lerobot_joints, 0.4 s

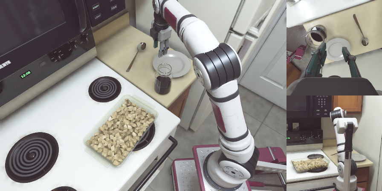R joints 35 26 -41 78 15 74 -104, 535 -508 1154, -1 -14 -99, 49 -87 12, 48. Torso joints 376. Camera 649 207 1780, -3 -58 -81, -100 5 0
{"j1.pos": 35.3, "j2.pos": 26.5, "j3.pos": -41.3, "j4.pos": 78.0, "j5.pos": 14.6, "j6.pos": 74.2, "j7.pos": -104.4, "grip.pos": 40, "t1.pos": 375.6}

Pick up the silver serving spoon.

{"j1.pos": 45.1, "j2.pos": 38.0, "j3.pos": -34.6, "j4.pos": 64.6, "j5.pos": 18.8, "j6.pos": 71.5, "j7.pos": -117.7, "grip.pos": 27, "t1.pos": 375.6}
